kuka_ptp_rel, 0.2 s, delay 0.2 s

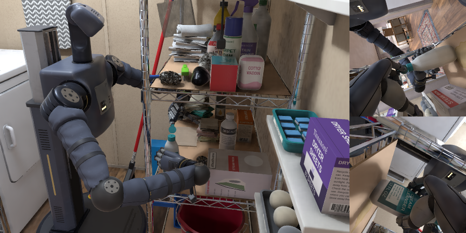R joints 50 39 -67 86 -41 90 2, 399 -48 710, -9 97 -24, -100 -9 0, 63, tips 15 8 124, 21 87 125, 4 85 125, -13 83 122, -28 82 109. L joints 46 50 -48 120 114 -52 -120, 439 32 824, 54 -72 -44, 80 60 0, 71, tips 15 13 123, 15 -104 124, 6 -43 74, -10 -40 66, -22 -39 59. Torso joints 483. Camera 551 -1037 1347, -13 90 -41, 99 15 1

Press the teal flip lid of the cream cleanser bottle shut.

R: GRIP(47.9)
L: PTP_REL {A1 1.33, A2 -1.73, A3 -0.93, A4 0.07, A5 -1.86, A6 0.49, A7 2.43}
L: GRIP(71.1)
